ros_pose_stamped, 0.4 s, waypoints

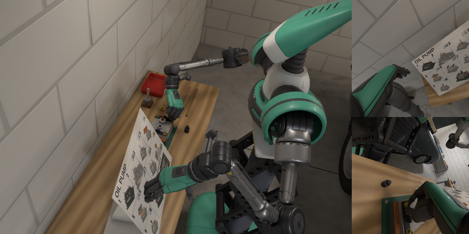R 407 -132 86, 25 19 -95, -61 79 -1, 0, tips 15 38 123, 17 54 123, 6 44 66, -10 41 58, -21 40 53. L 373 465 342, 0 0 -100, -100 0 0, 96, tips 15 12 123, 21 -106 124, 4 -106 125, -13 -107 122, -28 -104 102. Base. Camera 390 1023 1132, 0 -74 -67, -99 -9 11
right_pose: {position: {x: 0.4068, y: -0.1319, z: 0.0858}, orientation: {x: -0.322, y: 0.933, z: 0.047, w: 0.153}}
right_gripper: {position: 0.0000}
right_thumb: {thumb_x: 0.0152, thumb_y: 0.0381, thumb_z: 0.1230}
right_index: {index_x: 0.0165, index_y: 0.0541, index_z: 0.1234}
right_middle: {middle_x: 0.0063, middle_y: 0.0439, middle_z: 0.0658}
right_ring: {ring_x: -0.0099, ring_y: 0.0406, ring_z: 0.0584}
right_little: {little_x: -0.0212, little_y: 0.0401, little_z: 0.0532}
left_pose: {position: {x: 0.3726, y: 0.4650, z: 0.3424}, orientation: {x: -0.707, y: 0.707, z: 0.000, w: 0.001}}
left_gripper: {position: 0.0960}
left_thumb: {thumb_x: 0.0150, thumb_y: 0.0120, thumb_z: 0.1231}
left_index: {index_x: 0.0211, index_y: -0.1056, index_z: 0.1242}
left_middle: {middle_x: 0.0040, middle_y: -0.1062, middle_z: 0.1253}
left_ring: {ring_x: -0.0126, ring_y: -0.1069, ring_z: 0.1215}
left_little: {little_x: -0.0281, little_y: -0.1044, little_z: 0.1022}
base: {forward: 0.0000, left: 0.0000, turn_left: 0.000}

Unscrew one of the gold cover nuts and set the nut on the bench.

right_pose: {position: {x: 0.4040, y: -0.1307, z: 0.0815}, orientation: {x: -0.417, y: 0.896, z: 0.067, w: 0.139}}
right_gripper: {position: 0.0070}
right_thumb: {thumb_x: 0.0152, thumb_y: 0.0302, thumb_z: 0.1243}
right_index: {index_x: 0.0156, index_y: 0.0639, index_z: 0.1251}
right_middle: {middle_x: 0.0063, middle_y: 0.0439, middle_z: 0.0704}
right_ring: {ring_x: -0.0099, ring_y: 0.0403, ring_z: 0.0642}
right_little: {little_x: -0.0212, little_y: 0.0391, little_z: 0.0560}
left_pose: {position: {x: 0.3728, y: 0.4654, z: 0.3421}, orientation: {x: -0.707, y: 0.707, z: 0.000, w: 0.001}}
